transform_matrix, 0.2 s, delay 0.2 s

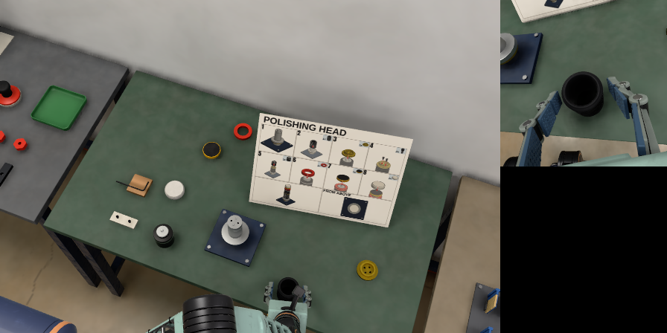R 324 -297 52, 67 6 -74, 9 -100 0, 80. Base. Camera -153 -289 1614, 47 10 -88, 20 -98 0
matrix: 0.739 0.091 0.667 0.324 0.069 -0.996 0.059 -0.297 0.670 0.003 -0.742 0.052; gripper: 0.080
base: 0.000 0.000 0.000

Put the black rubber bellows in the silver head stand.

matrix: 0.739 0.089 0.667 0.323 0.068 -0.996 0.057 -0.297 0.670 0.003 -0.742 0.053; gripper: 0.047
